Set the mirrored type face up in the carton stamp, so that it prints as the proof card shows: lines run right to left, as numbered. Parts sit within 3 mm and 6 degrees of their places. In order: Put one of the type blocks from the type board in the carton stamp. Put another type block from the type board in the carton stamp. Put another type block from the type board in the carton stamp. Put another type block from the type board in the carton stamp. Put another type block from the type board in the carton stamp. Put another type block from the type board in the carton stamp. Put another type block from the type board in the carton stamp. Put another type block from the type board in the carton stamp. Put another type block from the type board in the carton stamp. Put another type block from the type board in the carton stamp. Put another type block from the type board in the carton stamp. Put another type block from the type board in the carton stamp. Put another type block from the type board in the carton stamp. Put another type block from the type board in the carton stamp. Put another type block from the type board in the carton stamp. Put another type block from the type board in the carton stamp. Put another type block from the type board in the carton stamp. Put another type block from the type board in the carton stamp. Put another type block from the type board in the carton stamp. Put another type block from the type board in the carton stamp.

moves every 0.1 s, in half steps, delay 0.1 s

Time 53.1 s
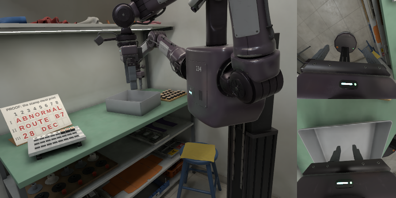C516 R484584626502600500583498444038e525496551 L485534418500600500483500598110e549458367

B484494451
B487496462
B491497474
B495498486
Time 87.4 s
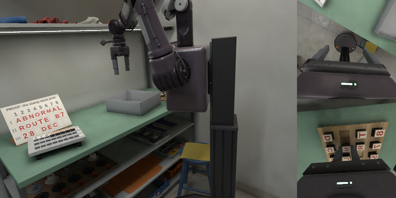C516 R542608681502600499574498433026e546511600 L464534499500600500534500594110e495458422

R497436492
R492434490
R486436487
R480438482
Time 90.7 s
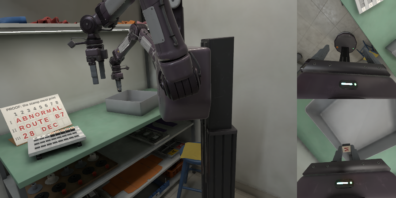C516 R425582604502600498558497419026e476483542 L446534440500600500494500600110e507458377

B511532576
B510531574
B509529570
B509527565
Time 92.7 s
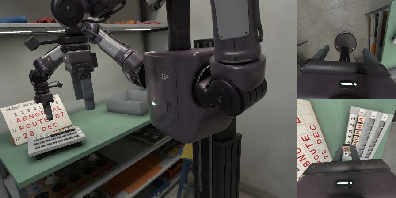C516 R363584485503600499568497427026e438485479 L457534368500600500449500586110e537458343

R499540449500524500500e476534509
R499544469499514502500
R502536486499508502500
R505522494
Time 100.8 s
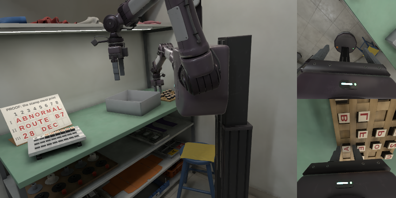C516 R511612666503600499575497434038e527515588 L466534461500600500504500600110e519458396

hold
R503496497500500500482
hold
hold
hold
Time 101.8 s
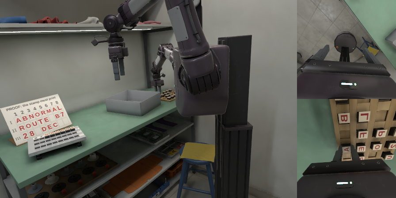C516 R511611666503600499575497434026e528514587 L466534461500600500504500600110e519458396

R500444496500502500500
R499428493
R492422488500504500500
R485420484500510500500
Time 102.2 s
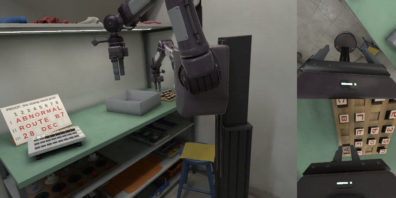C516 R510599665503600499574497433026e528504585 L466534461500600500504500600110e519458396

R473426477500516500500
R461438469500520500500
R449456461500526500500
R442472454498532499500
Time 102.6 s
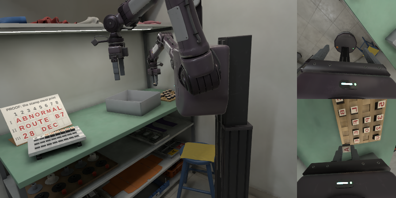C516 R503584660502600499564498424026e525494579 L466534461500600500504500600110e519458396

R438486452498534499500
R437496451500532500500
R439498455502530501500
R448496459499528502500
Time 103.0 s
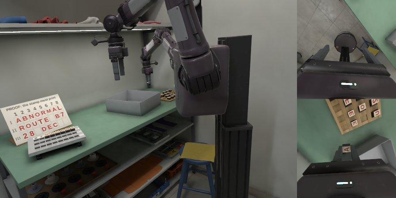C516 R488582650503600498543497410026e521490575 L466534461500600500504500600110e519458396

R463496470499520502500
R480498482500512500500
R492498490500506500500
hold
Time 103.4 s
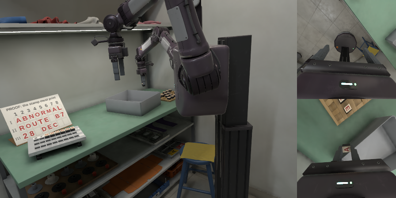C516 R481582644502600497530497405026e520489574 L466534461500600500504500600110e519458396

hold
hold
B501501503
B503504511
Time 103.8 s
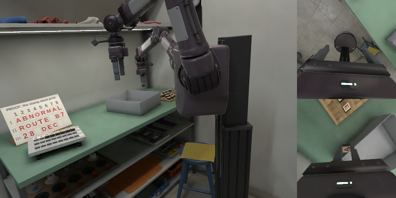C516 R480582644502600497530497405026e519489574 L466534460500600500503500600110e520458396

B506508522
B509513534
B511517545
B513521554
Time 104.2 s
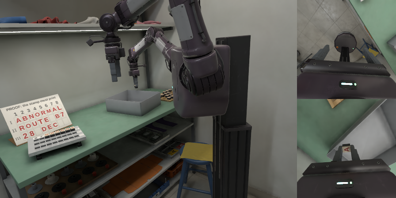C516 R458582630502600497540497408026e504489564 L463534446500600500493500600110e522458387

B515524562
B517526568
B517527572
B517528574
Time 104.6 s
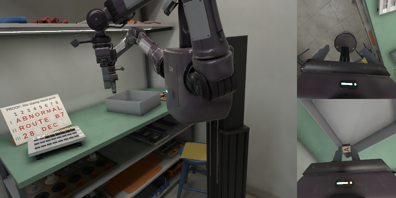C516 R418582594503600498558497419026e477489539 L460534414500600500473500596110e531458369

B518529575
B518528573
B517526570
B515524565
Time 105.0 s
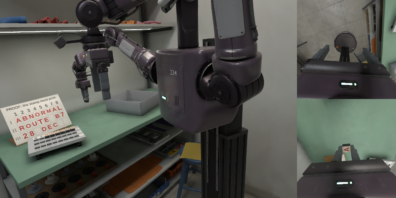C516 R383582545503600499575497434026e453489505 L465534380500600500452500588110e544458352

B514522558
B512519550
B510515540
B507511529
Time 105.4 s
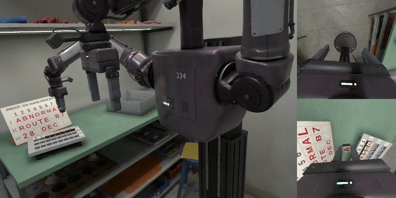C516 R366582507503600499585497447026e441489479 L474534357500600500438500579110e556458343

B504506517
hold
hold
hold
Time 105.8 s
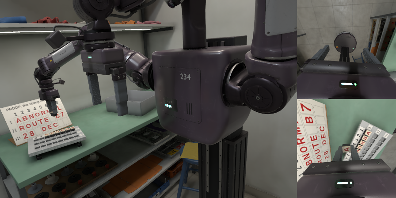C516 R364582500503600499586497449026e440490474 L476534354500600500436500577110e558458341

hold
hold
hold
hold
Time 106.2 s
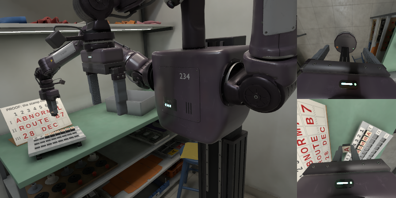C516 R364582500503600499586497449026e440489474 L476534354500600500436500577110e558458341

hold
R503498499
R500496487500506500500
R497496472500512500500
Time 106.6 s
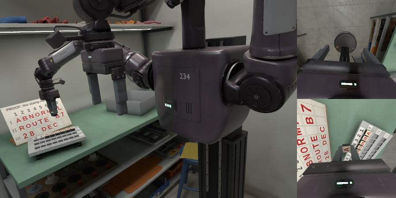C516 R363582499503600499585497447026e440489474 L476534354500600500436500577110e558458341

R493498453500520500500
R489500438500526500500
R488504431500530500500
R486512430500532500500
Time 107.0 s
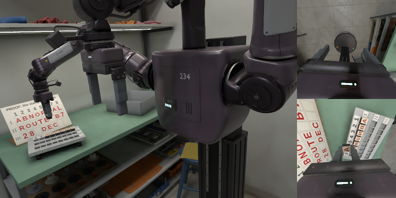C516 R360582486503600499574497432026e438489470 L476534354500600500436500577110e558458341

R487522432499530502500
R488532440499528502500
R492542455500520500500
R495546472500512500500
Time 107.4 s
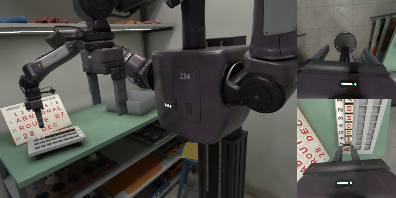C516 R357590473503600498558497419026e434494467 L476534354500600500436500577110e558458341

R500536485499506502500
R502520496499502502500
R504508500
hold
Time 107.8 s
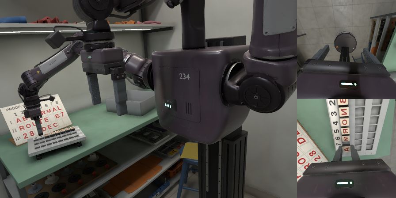C516 R357596472503600498556497417026e433497467 L476534354500600500436500577110e558458341

hold
hold
R504510500
R504524500
R504528502
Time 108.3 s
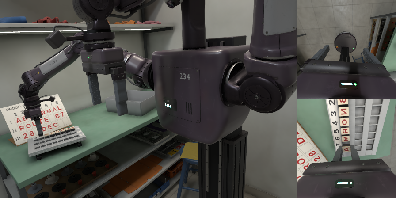C516 R357598471502600498556497417026e432498467 L476534354500600500436500577110e558458341

R504524502
R504516500
R505512498500500500512
hold
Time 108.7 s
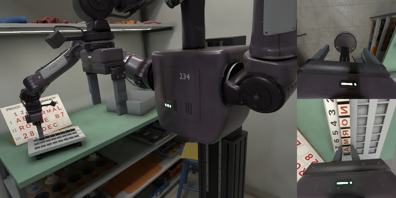C516 R357603472502600498556497417026e431500468 L476534354500600500436500577110e558458341

hold
R504500500
hold
hold
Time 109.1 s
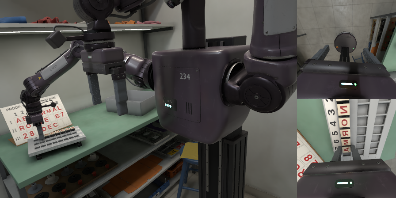C516 R357604472502600498556497417038e431501468 L476534354500600500436500577110e558458341

hold
hold
R504486500
R504474500
R504458502
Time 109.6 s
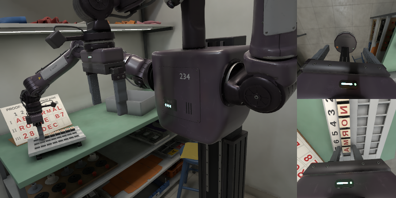C516 R357602472503600498556497417038e432499468 L476534354500600500436500577110e558458341

R505444509
R509442524
R513448539
R516458551
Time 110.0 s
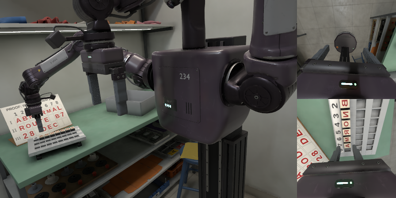C516 R358591475502600498556497417038e435493469 L476534354500600500436500577110e558458341

R517468558
R518478561
R517482563500498500500
R518486566500486500500
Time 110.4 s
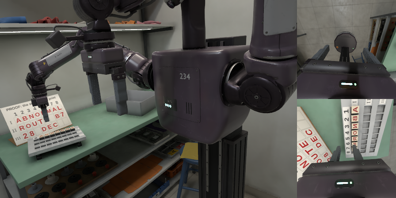C516 R361585489502600497556497417038e438491474 L476534354500600500436500577110e558458341

R520492566502474501500
R520496566502468501500
R518496566500466500500
R518496566500466500500
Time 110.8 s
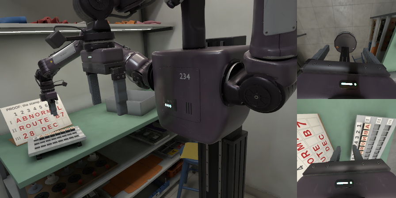C516 R364584504503600498572497430038e440491477 L476534354500600500436500577110e558458341

R518498566500466500500
R520498566500466500500
R520498566502466501500
R519498564502468501500
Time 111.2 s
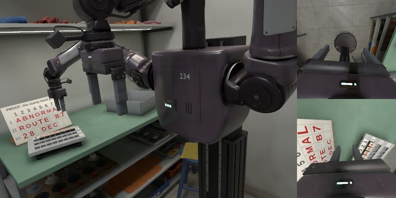C516 R368584519503600499588497452038e440494481 L476534354500600500436500577110e558458341

R518498566500468500500
R518498566500466500500
R519498564500466500500
R518496557500468500500
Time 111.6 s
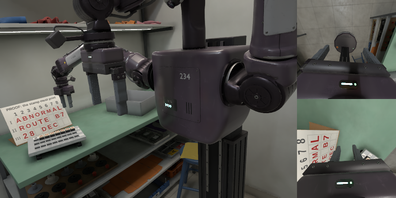C516 R371584534504600500597497476038e441499486 L476534354500600500436500577110e558458341

R515498549500468500500
R511498534502468501500
R508498521502470501500
R507496510500480500500
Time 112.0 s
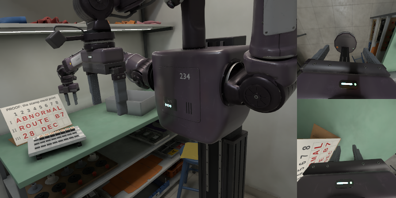C516 R373584543503600501600497501038e441503489 L476534354500600500436500577110e558458341

hold
hold
hold
B499499498
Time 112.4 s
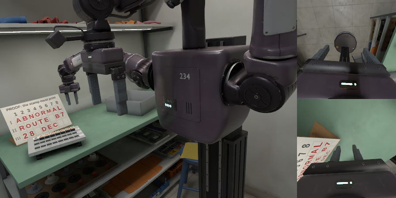C516 R374584544504600501600496507038e441503490 L476534354500600500436500577110e558458341

B497496490
B494493478
B490489467
B487485457
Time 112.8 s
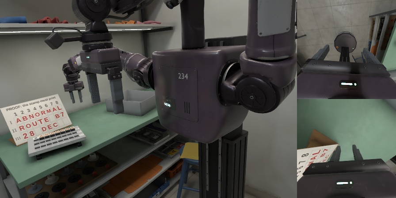C516 R382583558504600501600496501038e446504500 L472534362500600500441500581110e554458345

B484482448
B482480440
B480479434
B478478429
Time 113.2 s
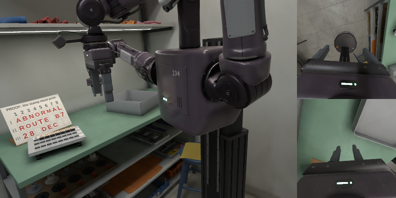C516 R411584598504600500598496483038e464503529 L464534389500600500457500590110e542458356

B477476425
B477475424
B476476424
B477477427
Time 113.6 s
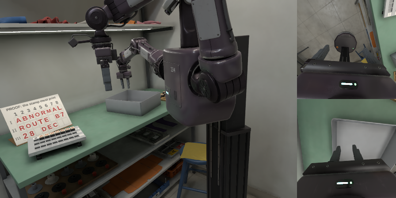C516 R460584639504600499592496460038e495503560 L462534424500600500479500598110e530458374

B478478430
B480479436
B483481442
B486484450
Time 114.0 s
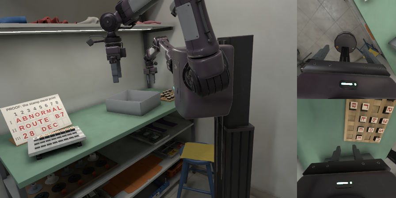C516 R509584665503600498582497442038e526503580 L468534453500600500499500600110e523458391

B488487460
B491490470
B494493481
B498497492
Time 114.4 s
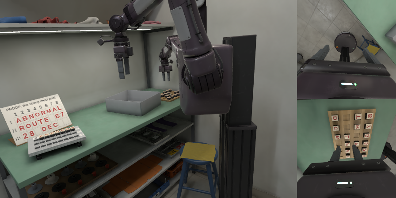C516 R534584674503600498575496434038e543503587 L472534467500600500509500600110e521458400

hold
hold
hold
hold
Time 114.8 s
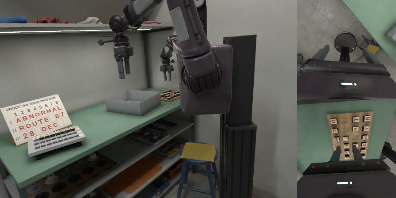C516 R533583673503600498575496434038e543503588 L471534467500600500509500600110e521458400

hold
hold
hold
hold
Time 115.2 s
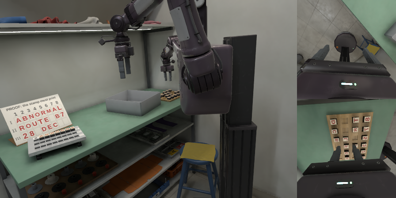C516 R534584674503600498575496434038e543503588 L472534467500600500509500600110e521458400

R501522494
R501550494
R502576496
R501590498
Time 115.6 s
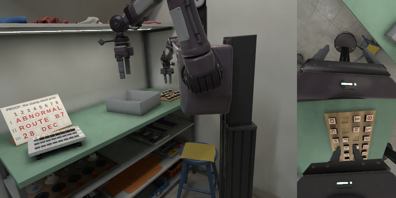C516 R534594673503600498575496434038e543508589 L472534467500600500509500600110e521458400

R502584496
R502566496502498501500
R502544495
R502524495
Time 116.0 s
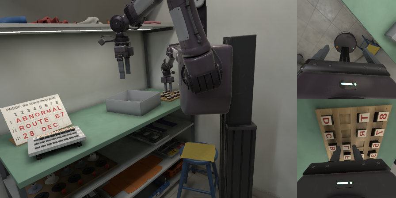C516 R534610674504600498576496435038e542518592 L472534467500600500509500600110e521458400

R502508496
R502500496
hold
R502496495500500500482
R502496495
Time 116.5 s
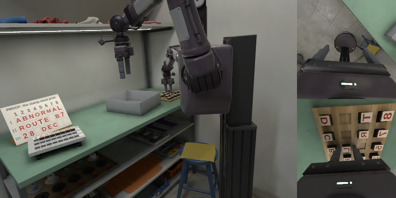C516 R534612674503600498576496435038e542520592 L472534467500600500509500600110e521458400

hold
hold
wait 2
R502494495500500500493
R502480495500500500504
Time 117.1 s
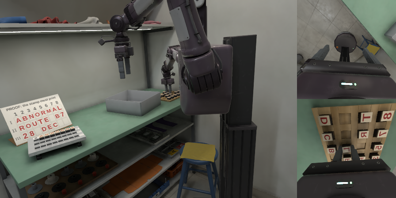C516 R534612674503600498576496435026e542519592 L472534467500600500509500600110e521458400

R502464496
R498442495500502500500
R496426489500504500500
R489418486500506500500
